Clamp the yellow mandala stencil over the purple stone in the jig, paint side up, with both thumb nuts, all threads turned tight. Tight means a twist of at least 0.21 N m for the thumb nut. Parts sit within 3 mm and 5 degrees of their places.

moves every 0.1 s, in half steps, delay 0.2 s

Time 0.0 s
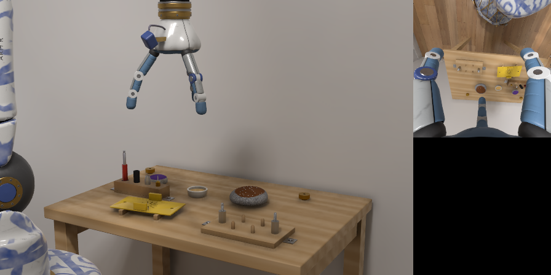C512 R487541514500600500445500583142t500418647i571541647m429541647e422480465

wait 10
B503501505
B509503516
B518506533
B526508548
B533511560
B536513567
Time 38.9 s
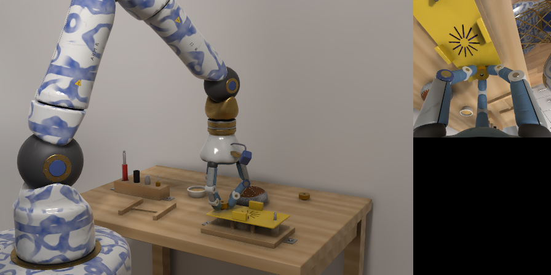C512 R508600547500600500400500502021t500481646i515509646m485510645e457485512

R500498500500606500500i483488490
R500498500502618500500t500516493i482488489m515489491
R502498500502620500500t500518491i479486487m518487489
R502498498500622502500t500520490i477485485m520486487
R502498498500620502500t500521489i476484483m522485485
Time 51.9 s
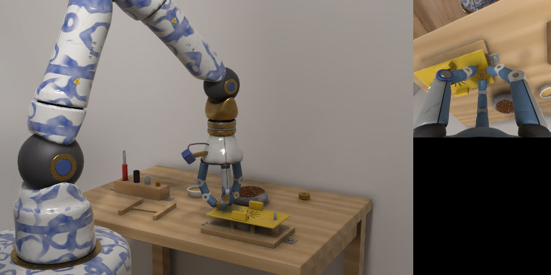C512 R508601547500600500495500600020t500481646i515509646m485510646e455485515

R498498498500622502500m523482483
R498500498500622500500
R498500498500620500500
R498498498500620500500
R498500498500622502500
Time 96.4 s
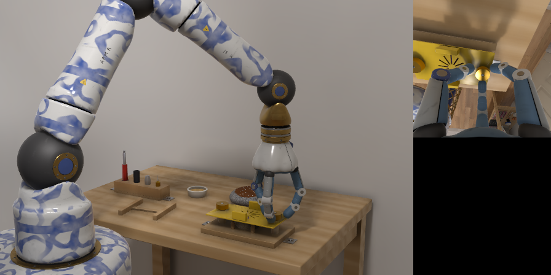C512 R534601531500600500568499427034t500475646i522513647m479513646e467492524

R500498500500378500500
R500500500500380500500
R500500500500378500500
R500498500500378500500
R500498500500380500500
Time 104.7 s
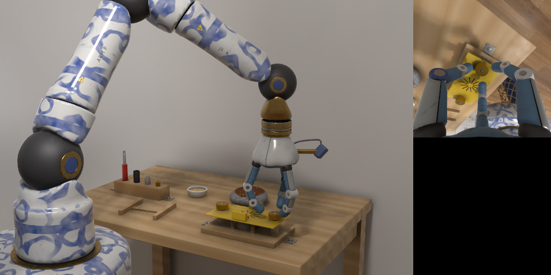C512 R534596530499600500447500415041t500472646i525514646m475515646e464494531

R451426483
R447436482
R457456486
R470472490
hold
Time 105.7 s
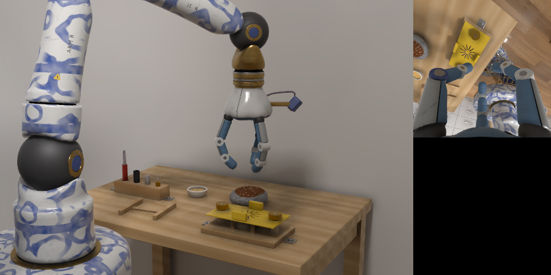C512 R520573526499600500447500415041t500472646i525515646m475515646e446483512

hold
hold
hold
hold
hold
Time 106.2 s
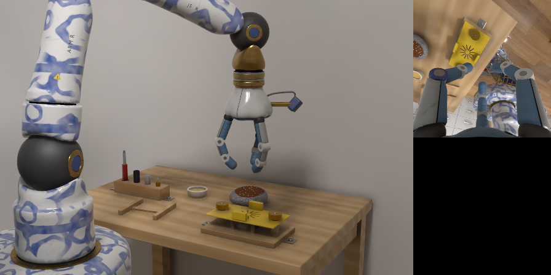C512 R520573526499600500447499415041t500472646i525515646m475515646e446483513

hold
hold
hold
hold
hold
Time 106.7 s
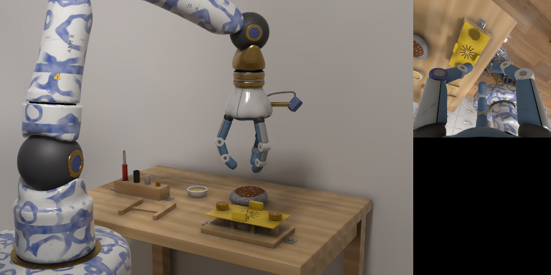C512 R520573526499600500447499415041t500472646i525515646m475515646e446483513

done
